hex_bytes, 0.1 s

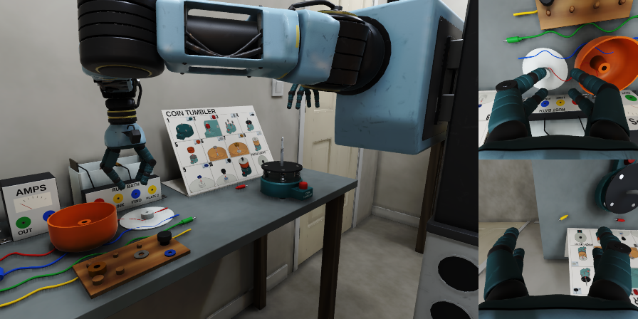R 244 48 1079, 0 100 0, -72 0 -69, 112, tips 19 -66 131, 19 66 131, -19 66 131, -19 -66 131. L -257 199 630, 2 100 1, -80 2 -59, 33, tips 18 25 131, 19 -25 131, -19 -25 131, -19 25 131. Base. Camera 321, 0 23 97, 100 1 0

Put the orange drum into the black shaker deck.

8008047FF8008008000008008008008008008008008008008008008007E692084E7FE7F8765B38800800800800800800800800800800800800800800800
